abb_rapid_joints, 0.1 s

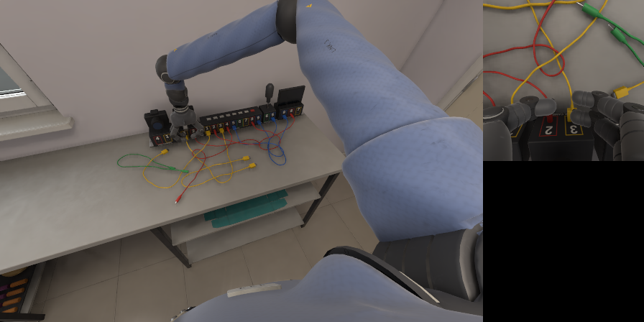R joints 103 14 -119 85 -62 8 76, 874 -3 79, 11 2 -99, 9 100 3, 20, tips 0 -22 158, 15 21 160, -15 21 160. Torso joints 756. Base. Head -19 49. Camera 133 -28 708, 62 -21 -76, -32 -95 0
MoveAbsJ [102.5,14.2,-119.3,85.1,-61.8,8.4,76.5], vmax, fine, tool0;
g_MoveTo 20.3;
Set_thumb [0.0,-21.8,158.3];
Set_index [15.2,20.9,160.1];
Set_middle [-15.2,21.1,160.2];
Set_torso [755.7];
Set_base [0.0,0.0,0.0];
Set_head [-18.6,48.8];

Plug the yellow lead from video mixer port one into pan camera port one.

MoveAbsJ [100.7,10.4,-116.9,80.9,-62.9,9.9,78.8], vmax, fine, tool0;
Set_thumb [0.0,-21.7,158.3];
Set_index [15.2,20.8,160.2];
Set_middle [-15.2,21.6,160.4];
